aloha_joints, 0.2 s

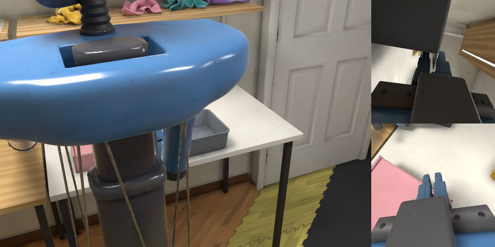R joints -3 8 131 27 -95 -23, 536 -89 916, 59 49 -64, 64 -77 0, 9. L joints 7 46 29 93 -78 -15, 733 71 854, 32 -95 0, 0 0 100, 15. Torso joints 534. Base. Camera -826 118 1584, 82 -31 -48, -37 -93 -3
[0.114, 0.806, 0.504, 1.623, -1.362, -0.267, 0.16, -0.054, 0.141, 2.284, 0.476, -1.650, -0.407, 0.09, 0.534, 0.000, 0.000, 0.000]

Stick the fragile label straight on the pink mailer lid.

[0.114, 0.805, 0.505, 1.623, -1.362, -0.267, 0.09, -0.054, 0.141, 2.284, 0.476, -1.650, -0.407, 0.10, 0.534, 0.000, 0.000, 0.000]
